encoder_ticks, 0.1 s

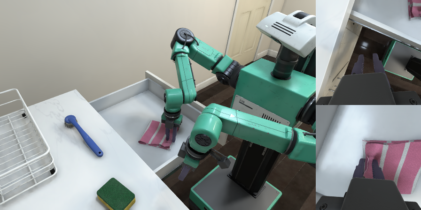R joints -32 121 25 135 101 -64 30, 378 -233 790, 0 0 -100, 47 -88 0, 18. L joints 105 17 -92 80 107 -82 1, 523 -22 900, 4 -21 -98, -89 -46 6, 20. Torso joints 614. Camera 849 239 1500, -50 -61 -62, -77 64 0
1681,3423,2328,3587,3199,1322,2386,18,3244,2240,996,2962,3267,1111,2062,20,614

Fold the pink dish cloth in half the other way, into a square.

1684,3424,2331,3588,3204,1320,2387,19,3244,2240,996,2962,3267,1111,2062,20,614
